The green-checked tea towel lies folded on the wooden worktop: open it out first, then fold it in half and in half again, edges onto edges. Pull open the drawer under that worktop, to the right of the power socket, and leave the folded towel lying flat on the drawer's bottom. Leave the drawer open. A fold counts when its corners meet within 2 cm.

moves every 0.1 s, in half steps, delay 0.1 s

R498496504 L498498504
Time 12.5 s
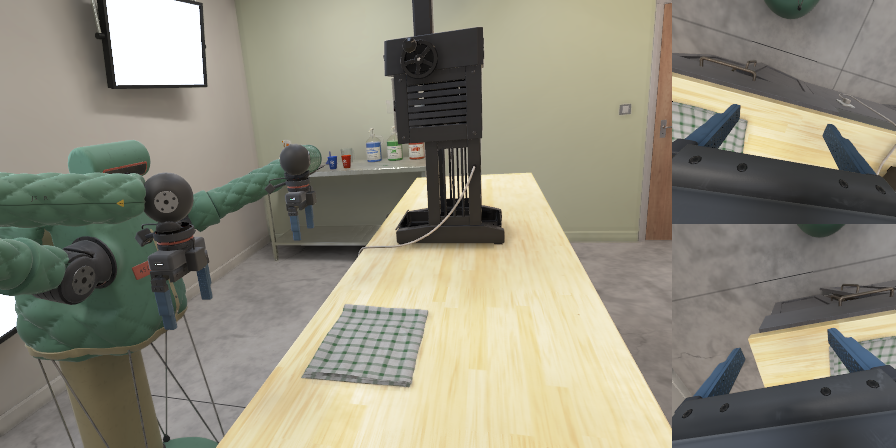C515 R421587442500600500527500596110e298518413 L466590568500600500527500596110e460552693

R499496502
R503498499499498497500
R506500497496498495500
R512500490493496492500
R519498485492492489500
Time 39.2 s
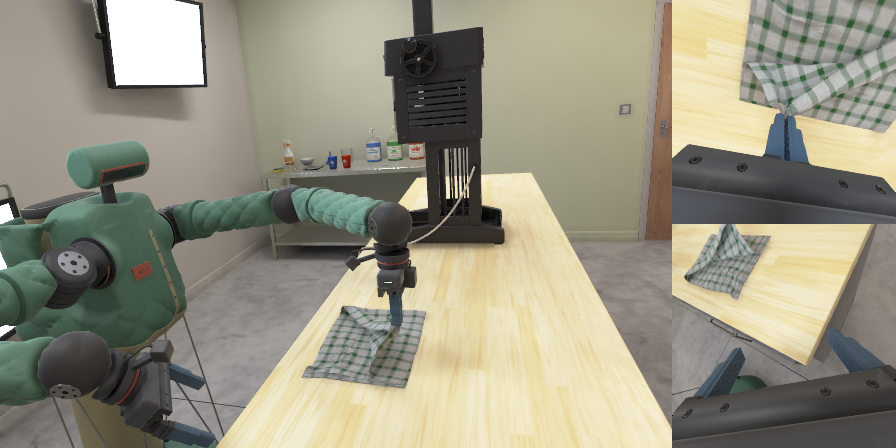C515 R434615409559570540535523409110e274580396 L519615466500600500531500595003e456567578

R537488554506492489500
R537486554505492491500
R536482553505494491500e549548488
R532482551504494493500e549538489
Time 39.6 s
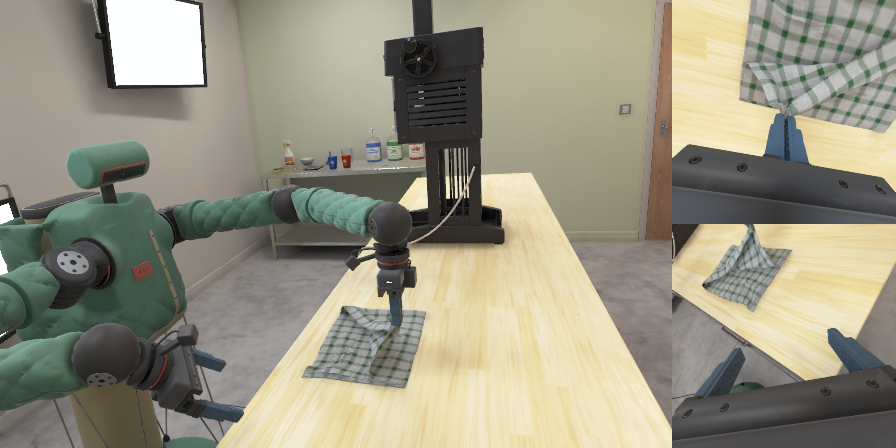C515 R442613419561565546541523412110e281589394 L519615466500600500531500595003e456567578

R530482550502492492500e548534491
R528482549502492492500e549532492
R527482544504494493500
R523482542503494495500
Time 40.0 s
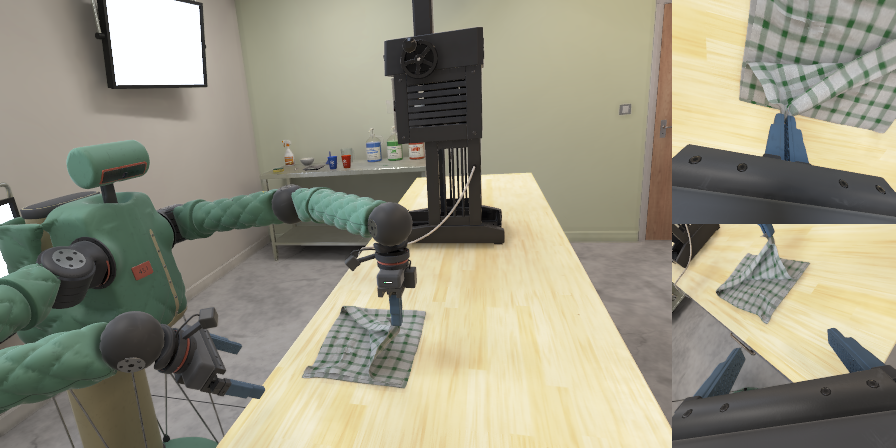C515 R448610429562560550547523415110e288594393 L519615466500600500531500595003e457567578

R520484540500494496500
R517482536500494496500e540516496
R516484533500496496500
R513484527500496496500
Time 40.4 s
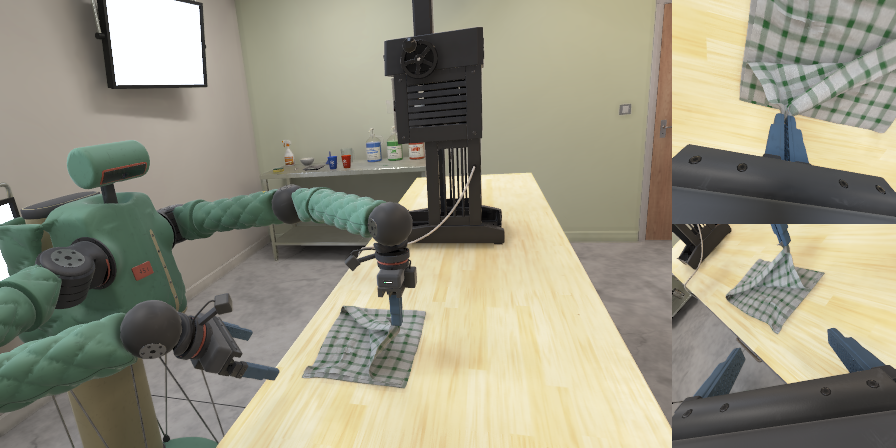C515 R453607436562558553551522417110e295597392 L519615466500600500531500595003e456567578

R509488525502496496500
R508490520
R506492514501498498500
R503492511
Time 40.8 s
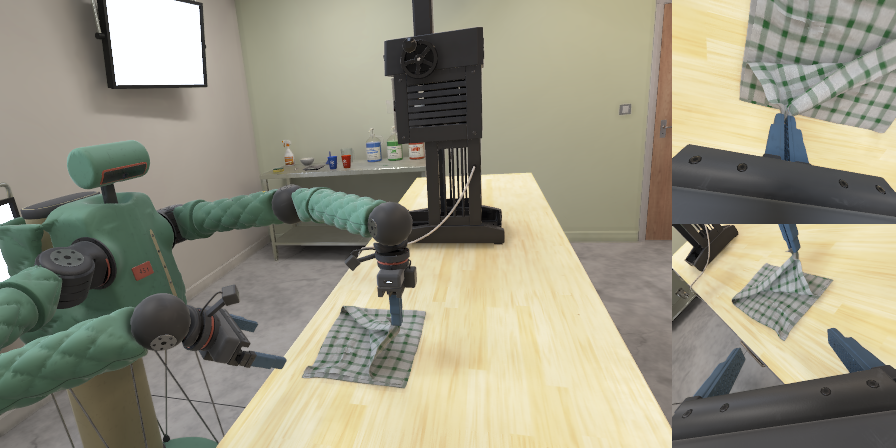C515 R455606441562556555553522418110e298599392 L519615466500600500531500595003e456567578

hold
hold
hold
R518514530481500519483e571518499
R537530554463500539467e635528501
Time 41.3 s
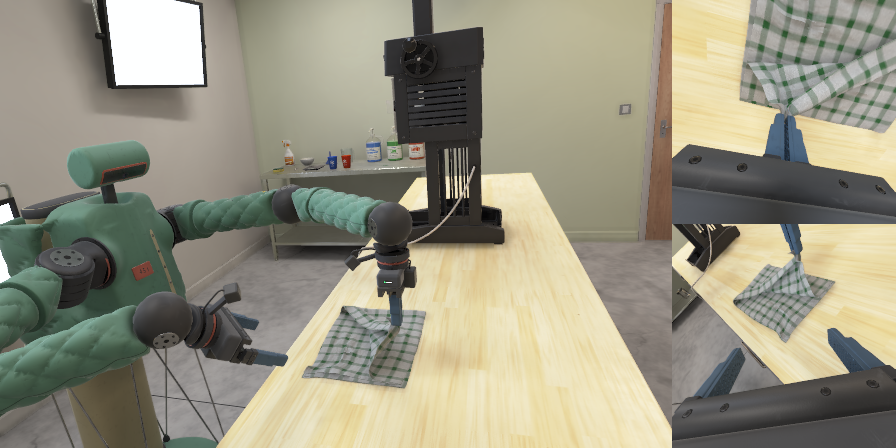C515 R456605442562556556554522419110e299599392 L519615466500600500531500595003e456567578

R551534565455500551500e676524509
R547532561452502552460e681518521
R543528561453500550476e684502533 L497496505500500500500
R540526562453500550477 L495494506
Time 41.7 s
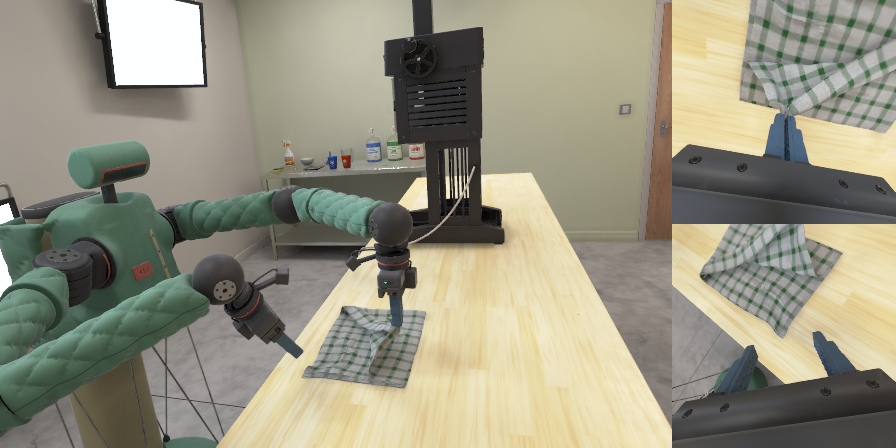C515 R465613453538585535548514413067e330603394 L519616465500600500531500595003e456567578

R541524564453500550500
R539520559457500547500
R523512537473500531500
R508502515486500513500
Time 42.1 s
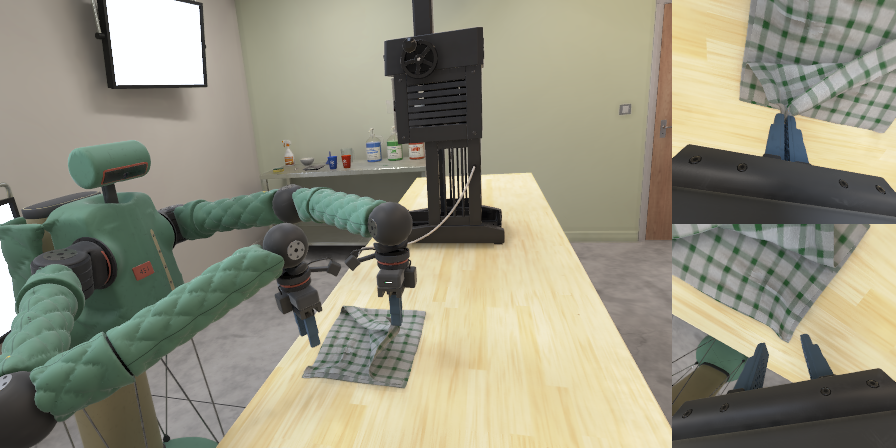C515 R473619465506600506545502411044e364599404 L519615466500600500531500595003e456567578

L492498498
R496494503 L493494501
hold
hold
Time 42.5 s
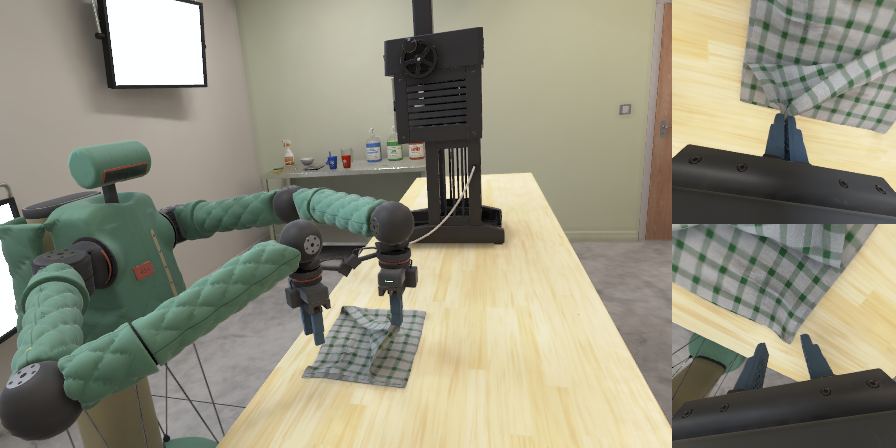C515 R474620466501600500545500411044e369598406 L519615466498600499532501595003e456567578

L496500503
hold
hold
hold
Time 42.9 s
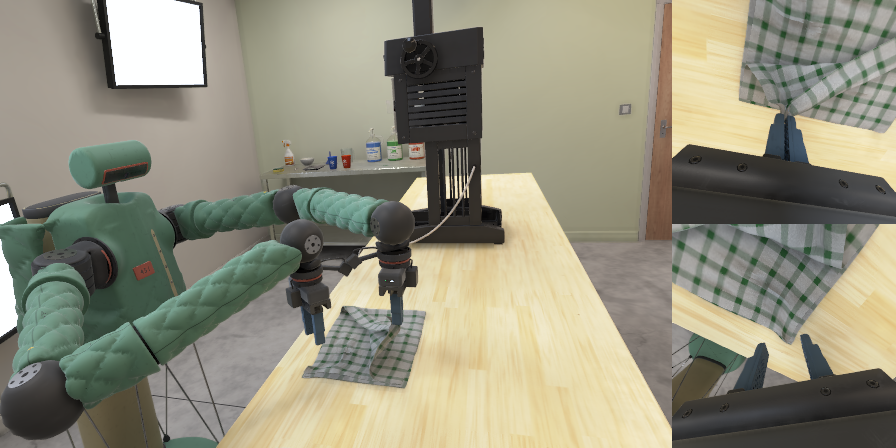C515 R475620467501600500545500411044e369598406 L519615466498600499532501595003e456567578

R498530504e498496499
R495564504e491498495
R494576503
R494568503 L498498504
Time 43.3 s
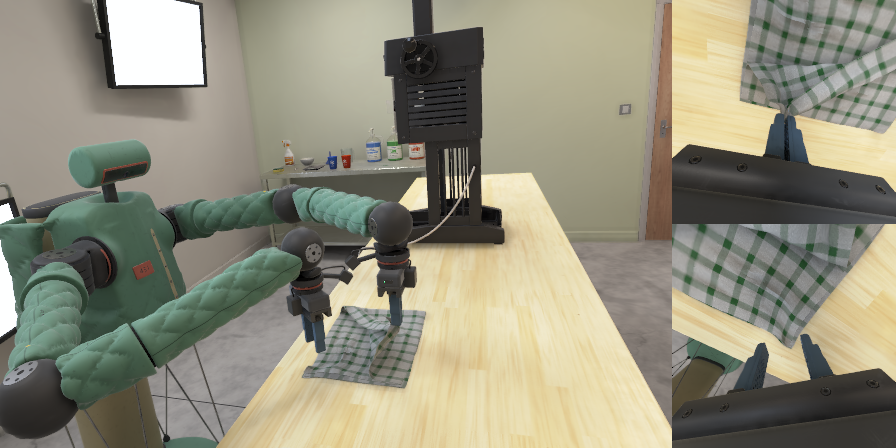C515 R474626467500600500545500411044e367597405 L519615466500600500531500595003e456567578

R496546503
R498528504
R498512504
R498502504
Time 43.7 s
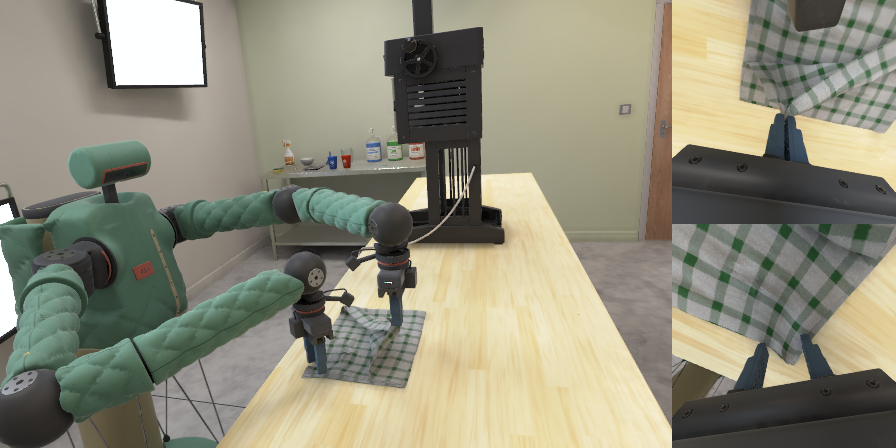C515 R474638467500600500545500411044e366601405 L519615466500600500531500595003e456567578

hold
R498500504500500500490
R499500502500500500490
R499498502500500500490
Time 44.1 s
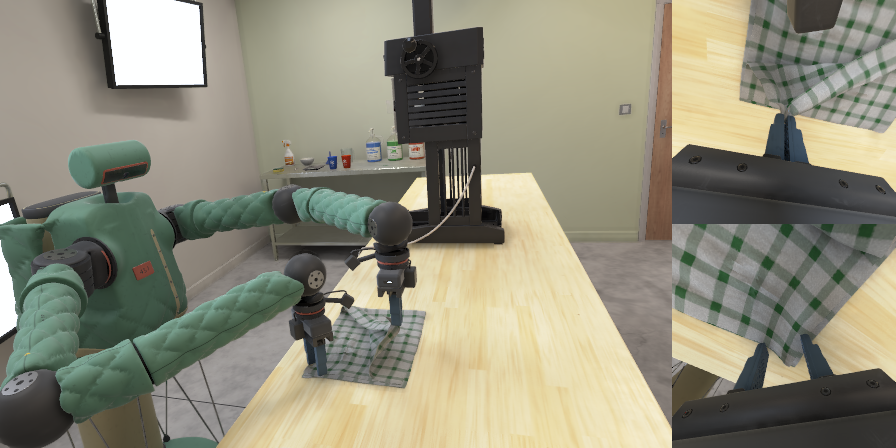C515 R474638467500600500545500411036e366602405 L519615466500600500531500595003e456567578

R499498502500500500490
R496500503500500500490
R496500503500500500490
R499498502500500500490
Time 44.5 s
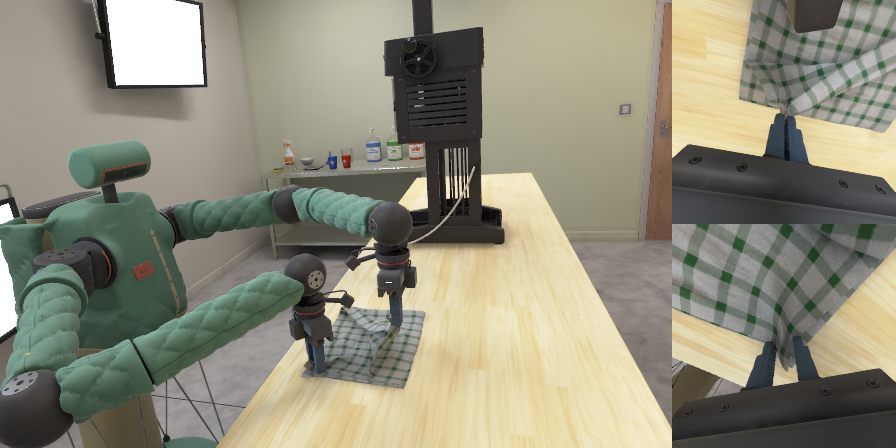C515 R474638467500600500545500411024e366602405 L519615466500600500531500595003e456567578

R499500502500500500492
R499500502500500500493
hold
R499500502500500500495
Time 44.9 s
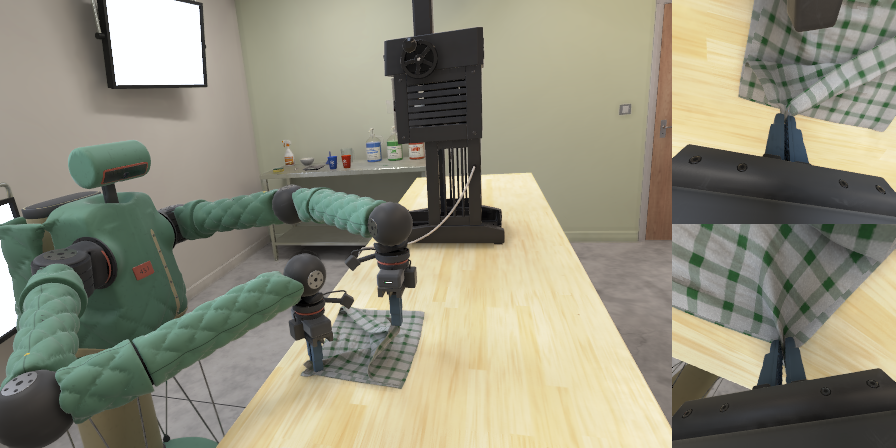C515 R474638467500600500546500411006e366602405 L519615466500600500531500595003e456567578

hold
hold
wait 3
R502480505
R506460505
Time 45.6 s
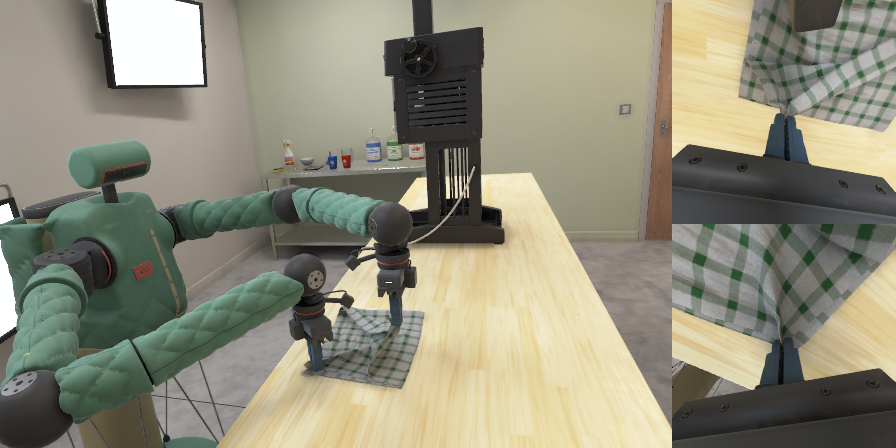C515 R474638467500600500546500411003e366602405 L519615466500600500531500595003e456567578

R510448507
R509448509
R509446509
R508452506
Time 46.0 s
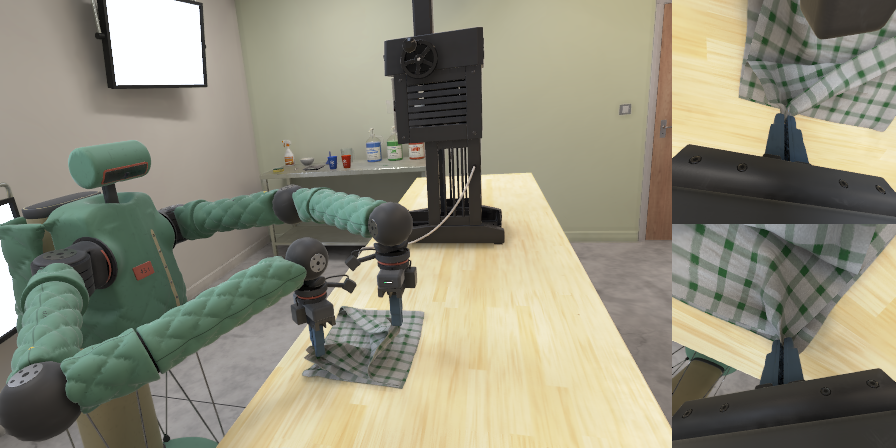C515 R476629468500600500546500411003e369599406 L519615466500600500531500595003e456567578

R504468505
hold
hold
hold
hold
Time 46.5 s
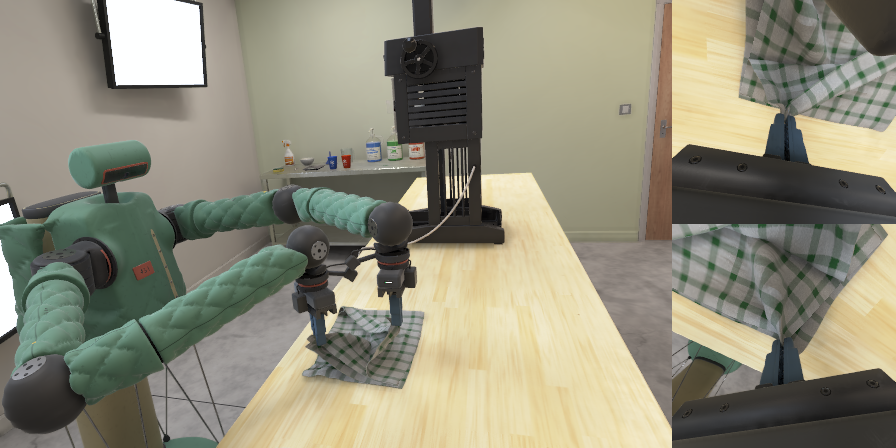C515 R477624468500600500546500411003e371596407 L519615466500600500531500595003e456567578

R498494504500500500510
R498492504500500500505
R498490504
hold
hold
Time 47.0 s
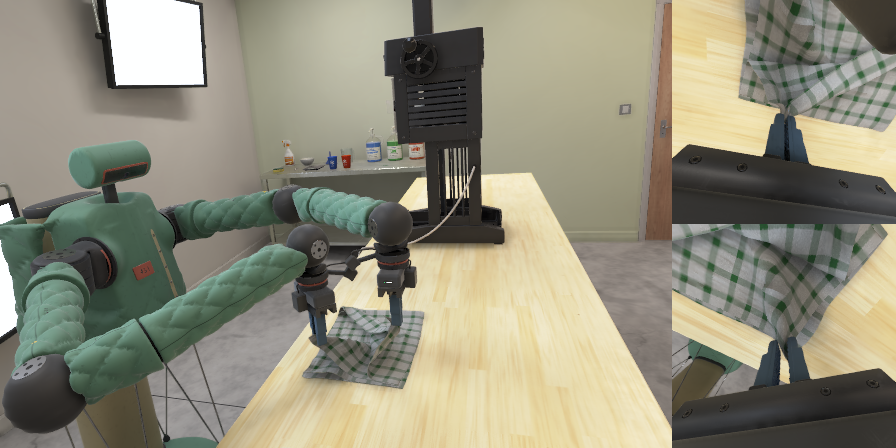C515 R477623468500600500546500411006e371596407 L519615466500600500531500595003e456567578

R499500502500500500495
hold
hold
hold
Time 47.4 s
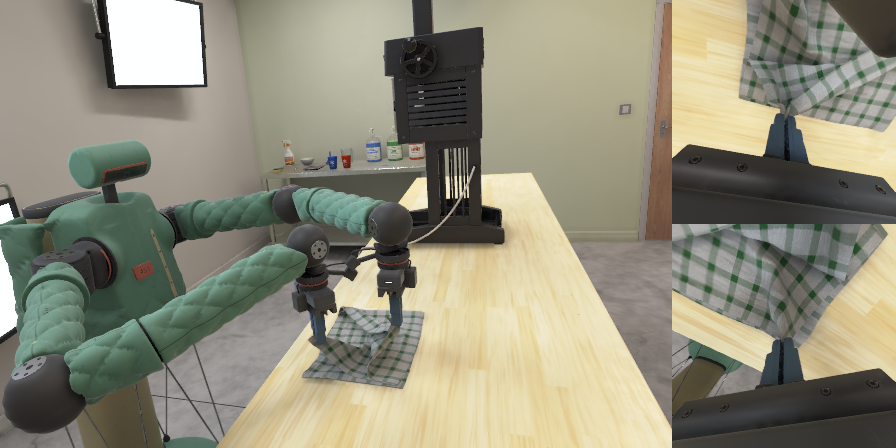C515 R477623468500600500546500411003e371596407 L519615466500600500531500595003e456567578

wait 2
R498492504e507496504 L497492505
R498484504e507488504 L497484505e481504463
R498472504e509482505 L495474504e481494463
R498464504e509478505 L495466504e482488461
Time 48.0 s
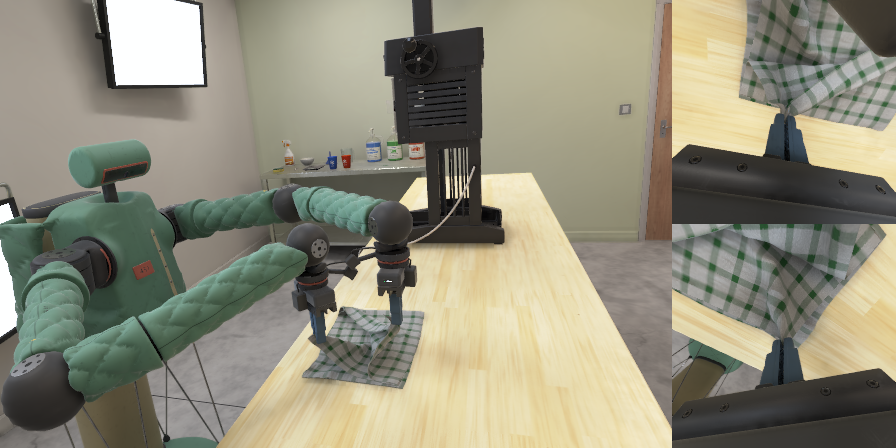C515 R477622468500600500546500411003e371594407 L519614466500600500531500595003e456566578

R498454504e511470506 L495456504e482484461
R498456504e511472506 L497456505e482484461
R499454502e511470506 L498456504e480484460
R499460502e509470505 L498462504e482484461
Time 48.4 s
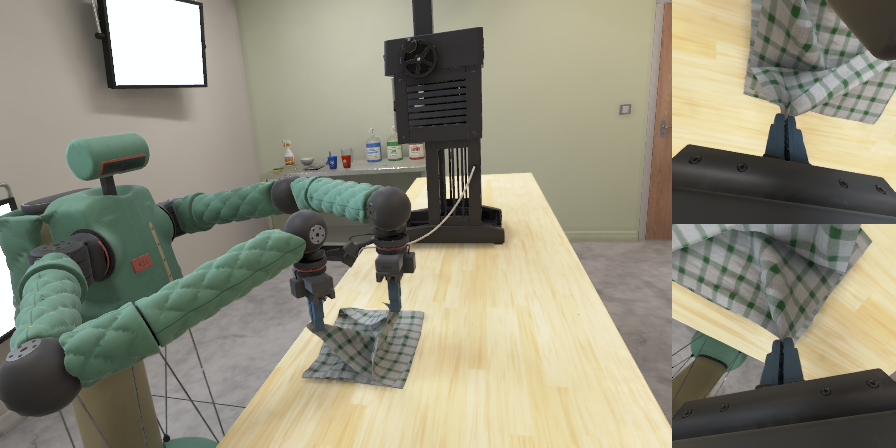C515 R477614468500600500546500411003e371588407 L519606466500600500531500595003e456558578

R498460504e509468505 L495462504e484482462
R498456504e509466505 L497456505e484478462
R498454504e509464505 L497454505e482478461
R498458504e509468505 L497458505e480480460
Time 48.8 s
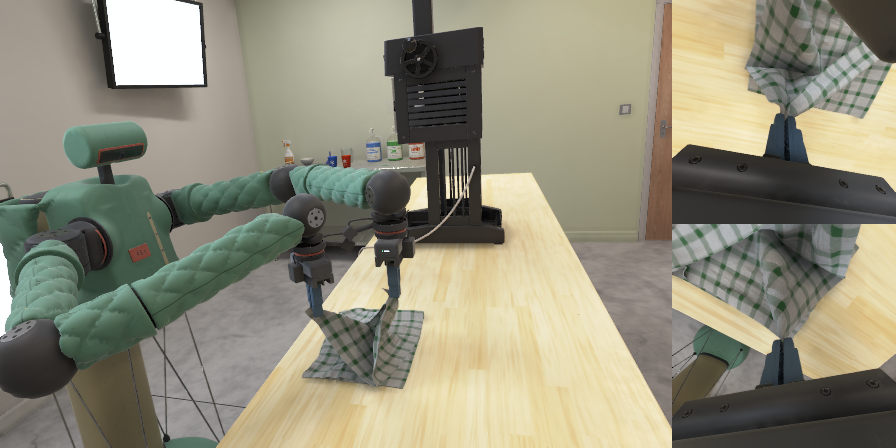C515 R477606468500600500546500411003e371579407 L519598466500600500531500595003e456550578

R498462504e509472505 L495462504e483486459
R499462502e509472505 L496462503e482486461
R499456502e509466505 L498458504e480478460
R498454504e509464505 L497454505e480476460
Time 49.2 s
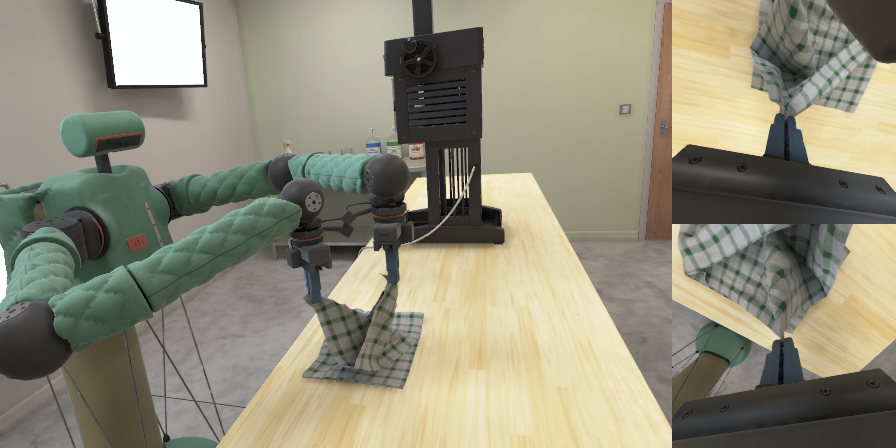C515 R477598468500600500546500411003e371572407 L519590466500600500531500595003e456543578

R495458504e509470505 L495458506e482482461
R496462503e509472505 L495464504e480488460
R499466502e509474505 L497466505e481488458
R499466502e511476506 L497466505e481488458
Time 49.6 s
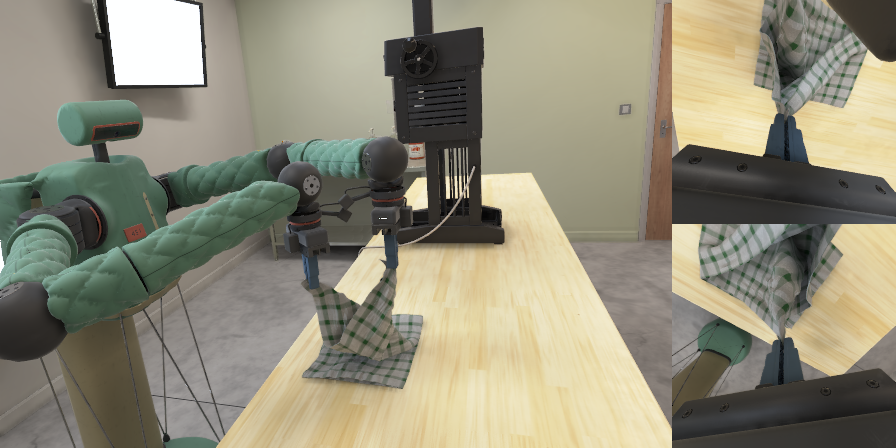C515 R477590468500600500546500411003e371563407 L519582466500600500531500595003e456534578

R498464504e511476506 L497466505e481488458
R498464504e511474506 L497464505e481488458
R498464504e511474506 L495464504e481490458
R498464504e509476505 L495466504e482490457
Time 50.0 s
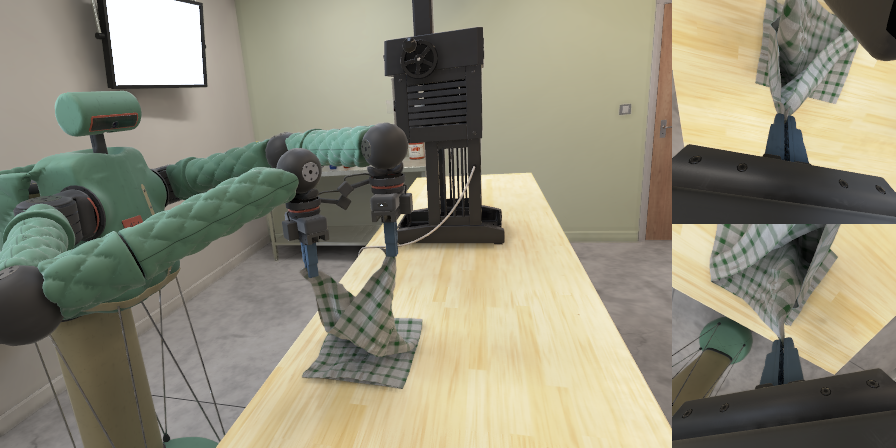C515 R477584468500600500546500411003e371557407 L519576466500600500531500595003e456528578

R498462504e509472505 L497464505e482486457
R498458504e509468505 L497458505e480480456
R498460504e509470505 L497460505e479484458
R498462504e511474506 L495462504e480488456
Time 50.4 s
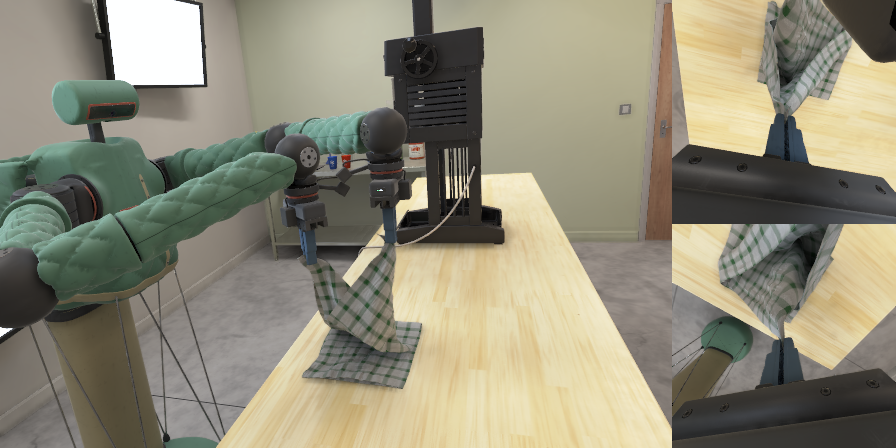C515 R477576468500600500546500411003e371550407 L519569466500600500531500595003e456521578

R498462504e511472506 L497464505e480486456
R498464504e509472505 L497464505e479486458
R498466504e509474505 L497466505e480488456
R498464504e511474506 L495464504e480488456
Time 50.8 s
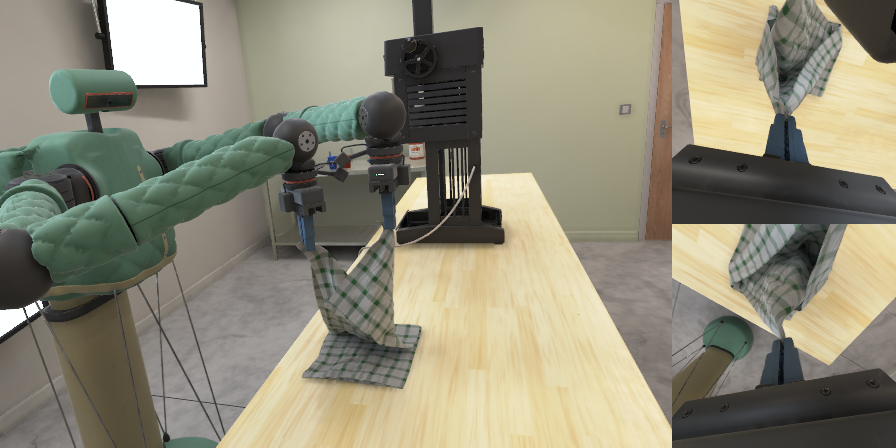C515 R477569468500600500546500411003e371542407 L519562466500600500531500595003e456513579

R498460504e511472506 L495462504e480486456
R496458503e511470506 L497460505e479486455
R498462504e511472506 L497462505e479488455
R498464504e511474506 L497464505e479488455
